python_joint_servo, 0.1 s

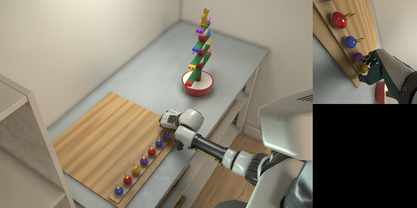R joints 7 26 80 4 -45 -13, 487 -489 32, 7 -49 -87, 99 14 0, 41, tips 15 19 124, 21 75 125, 4 74 125, -12 75 122, -28 77 110. Torso joints 392. Base. Camera 62 316 1074, 38 -60 -70, -85 -53 0
arm.servo_j([0.119, 0.450, 1.395, 0.069, -0.778, -0.228])
arm.gripper.move(0.041)
arm.move_thumb(0.015, 0.019, 0.124)
arm.move_index(0.021, 0.075, 0.125)
arm.move_middle(0.004, 0.074, 0.125)
arm.move_ring(-0.012, 0.075, 0.122)
arm.move_little(-0.028, 0.077, 0.110)
torso.move(0.392)
base.move(0.000, 0.000, 0.000)

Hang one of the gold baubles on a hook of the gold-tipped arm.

arm.servo_j([0.119, 0.449, 1.392, 0.068, -0.776, -0.228])
arm.gripper.move(0.034)
arm.move_thumb(0.015, 0.023, 0.124)
arm.move_index(0.021, 0.071, 0.125)
arm.move_middle(0.004, 0.069, 0.125)
arm.move_ring(-0.012, 0.070, 0.122)
arm.move_little(-0.028, 0.074, 0.110)
